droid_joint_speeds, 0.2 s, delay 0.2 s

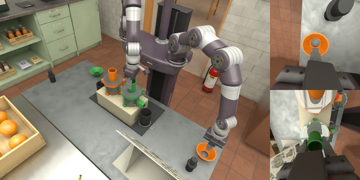R joints -47 17 34 97 0 33 121, 310 78 262, -1 -1 -100, -96 -27 1, 49. L joints 65 54 30 75 -1 21 -61, 237 574 85, 0 0 -100, 6 -100 0, 0. Torso joints 828. Base. Camera 858 564 903, -56 -47 -68, -67 74 4

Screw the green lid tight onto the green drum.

[0.00, 0.00, 0.00, 0.00, 0.00, 0.00, 0.00, 0.30, 0.00, 0.00, 0.00, 0.00, 0.00, 0.00, 0.00, 1.00, 0.000, 0.000, 0.000, 0.00]
